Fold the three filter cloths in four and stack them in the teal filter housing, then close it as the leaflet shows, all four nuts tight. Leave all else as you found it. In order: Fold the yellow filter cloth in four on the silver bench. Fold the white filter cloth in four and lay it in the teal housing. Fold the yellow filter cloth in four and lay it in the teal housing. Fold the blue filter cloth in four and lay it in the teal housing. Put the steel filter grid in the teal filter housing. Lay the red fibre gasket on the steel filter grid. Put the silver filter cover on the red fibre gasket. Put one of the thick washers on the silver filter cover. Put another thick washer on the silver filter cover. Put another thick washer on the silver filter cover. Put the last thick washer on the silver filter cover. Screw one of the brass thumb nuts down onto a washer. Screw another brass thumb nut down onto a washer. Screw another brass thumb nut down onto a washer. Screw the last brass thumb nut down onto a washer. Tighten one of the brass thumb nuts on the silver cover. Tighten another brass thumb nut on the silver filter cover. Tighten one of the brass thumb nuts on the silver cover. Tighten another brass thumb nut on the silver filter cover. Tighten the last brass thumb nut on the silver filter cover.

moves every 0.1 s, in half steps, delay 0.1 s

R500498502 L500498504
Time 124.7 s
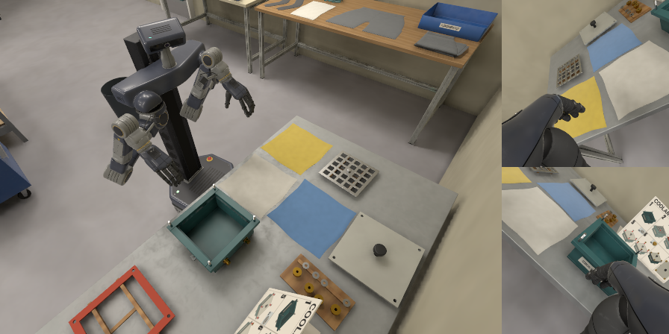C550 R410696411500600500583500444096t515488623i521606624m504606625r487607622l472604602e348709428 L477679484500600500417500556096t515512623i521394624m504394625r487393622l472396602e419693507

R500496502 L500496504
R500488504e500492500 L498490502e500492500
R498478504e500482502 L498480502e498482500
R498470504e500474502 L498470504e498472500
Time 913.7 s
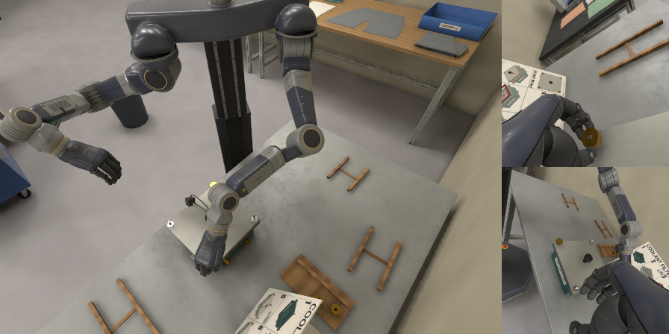C550 R382650375499600500600501494040t515519624i521574626m504574625r487575622l472576609e359626444 L457700323500600500544500590017t513469623i524434625m505440624r491459557l479459552e534642392

Lt508468486r499499499l500499499
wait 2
L496498504r500498500
L494498504500502500500
L492498506500504500500
L490498506500506500500
L488498508500506500500
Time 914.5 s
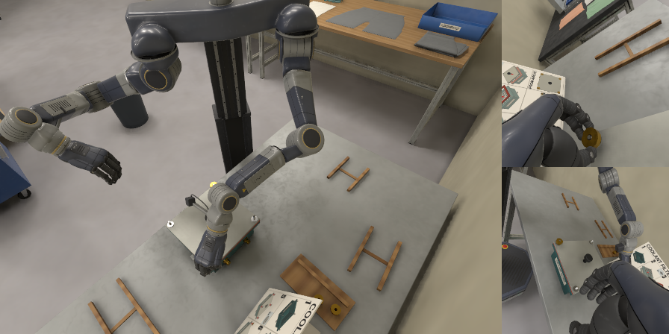C550 R383650375499600500600501494040t515519624i521574626m504574625r487575622l472576609e359626444 L457700323501600500545500589017t513469623i524434625m505440624r490457556l478458551e533642392

L488498510500506502500
L486498511500506502500
L484498511500506502500
hold
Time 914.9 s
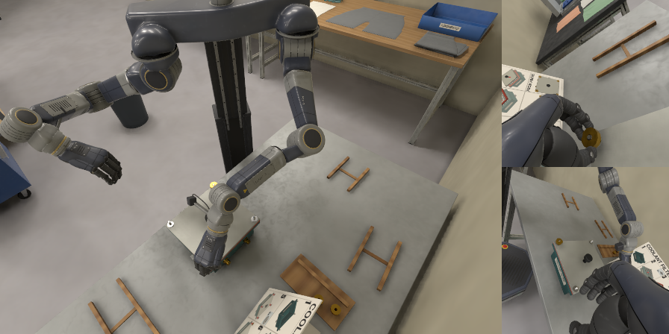C550 R383650375499600500600501494040t515519624i521574626m504574625r487575622l472576609e359626444 L457700323501600500548500588017t513469624i524434625m505440624r490457556l478458551e534642392

hold
hold
L482498513500506502500
L481498515500512502500
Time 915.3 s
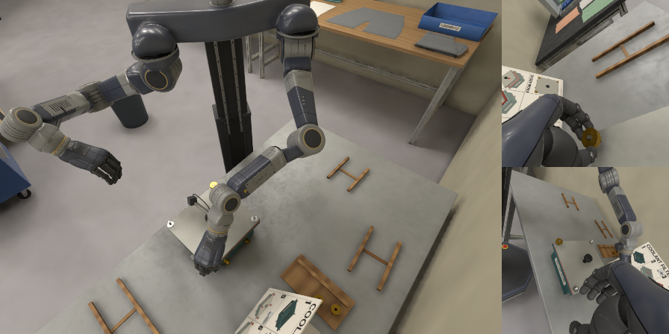C550 R383650375499600500600501494040t515519624i521574626m504574625r487575622l472576609e359626444 L457700323501600500549500587017t514469624i523434625m505440624r490457556l478458551e534642392

L479498515500514502500
L477496517502514502500
Lt505467485i498518494m500512494
L477498517500506502500
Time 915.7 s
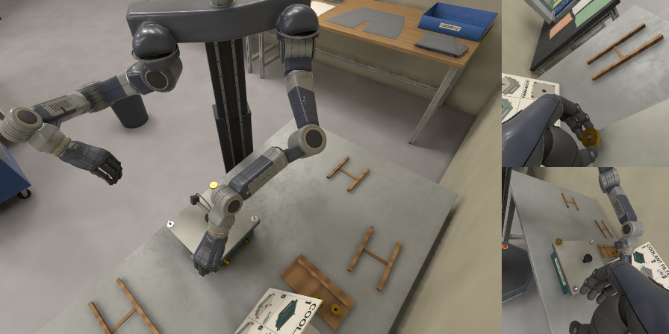C550 R383650375499600500600501494040t515519624i521574626m504574625r487575622l472576609e359626444 L457700323501600500555499583017t515469624i523433625m505441624r490457556l478458551e534641392

hold
hold
L477498519502506502500
L475498519502510502500
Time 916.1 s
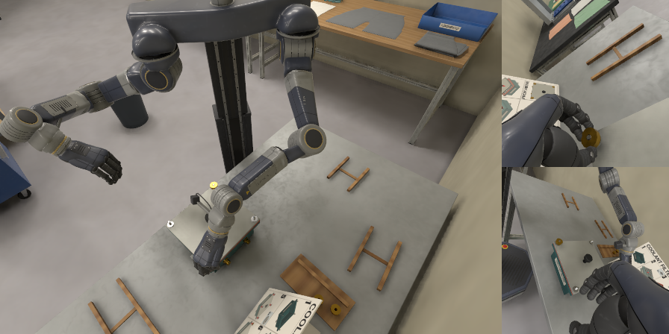C550 R383650375499600500600501494040t515519624i521574626m504574625r487575622l472576609e359627444 L457700324502600499556500583017t514469623i523433625m504441623r490457556l478458551e534641392

L473498521500512504500
L473496523500510504500
hold
L471498521502506502500
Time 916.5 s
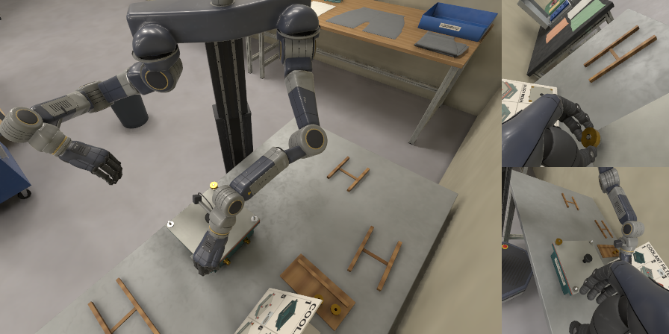C550 R383650375499600500600501494040t515519624i521574626m504574625r487575622l472576609e359627444 L457700324501600499559500581017t514469623i523433625m503441624r490457556l478458551e535642392

hold
hold
L471498523502508504500
L469496525502510504500
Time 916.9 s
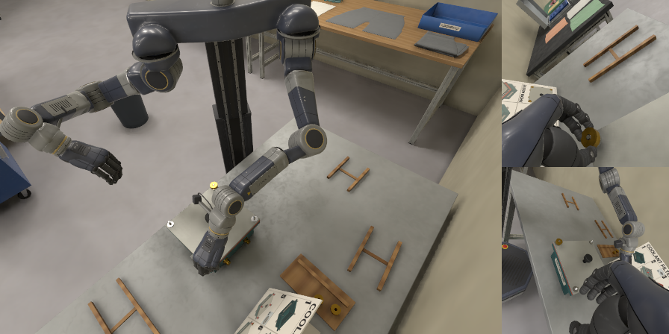C550 R383650375499600500600501494040t515519624i521574626m504574625r487575622l472576609e359627444 L457700324502600499560500580017t514469623i523433625m503441623r490457556l478458551e534641392

L467496527502512502500
L465498529500512502500
L463498531500512504500
L463496531502512504500
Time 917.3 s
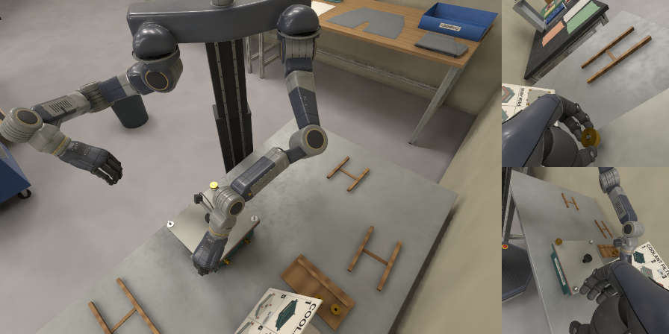C550 R383650375499600500600501494040t515519624i521574626m504574625r487575622l472576609e359627444 L457700324502600499563500578017t514469623i523433625m503441623r490457556l478458551e535641392

hold
hold
L467496529t504471488i498517495m503510495
L473498525t503477491i499514496m503507496r500500499
L477498521t502481494i499512497m503505498
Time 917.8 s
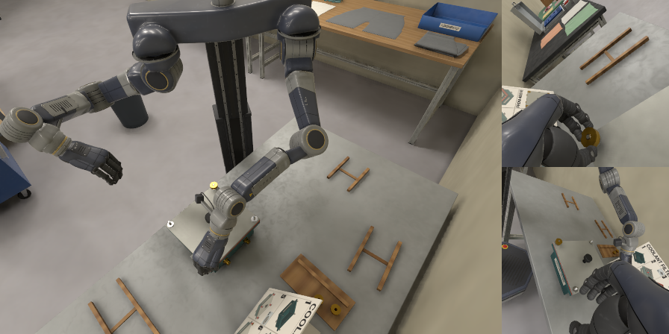C550 R383650375499600500600501494040t515519624i521574626m504574625r487575622l472576609e359627444 L457700324502600499564500577017t515468623i523433625m503441624r490457556l478458551e535641392

L479498519t501485495i499510497m502504498
L483498517t501487496i499509498m502503499
L486498513t500488497i499508498m501502499
L490498510t500489497i499508498
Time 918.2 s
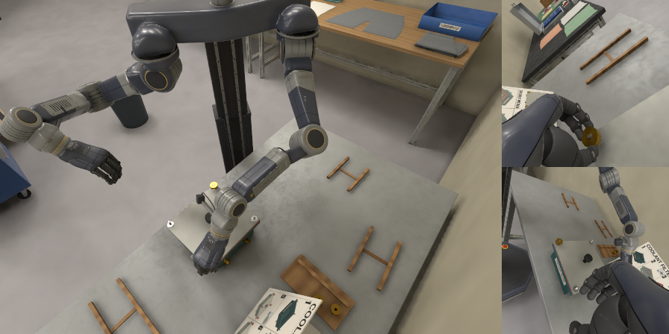C550 R383650376499600500600501494040t515519624i521574626m504574625r487575622l472576609e359627444 L457700323501600499565500576018t516469624i524432626m505441624r490457556l478458551e535641392

L494498508t499490497i499507498m501501499
L494498508
L494498508t499491498m501500500
hold
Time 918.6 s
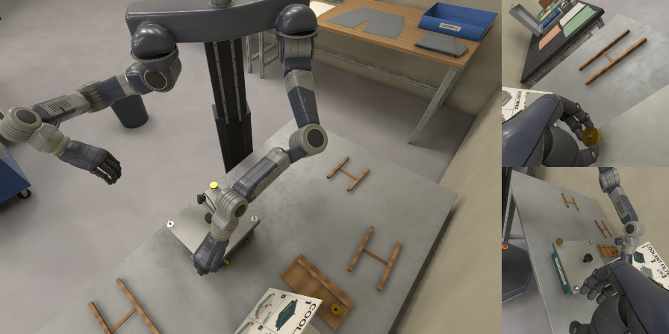C550 R382650376499600500600501494040t515519624i521574626m504574625r487575622l472576609e359627444 L458700323501600500566500575018t517469624i524432625m505440624r490457556l478458551e535641392

Lt499492498i499507499
L502498504500500500500
Lt499491498i499508499m501501500
L500498504
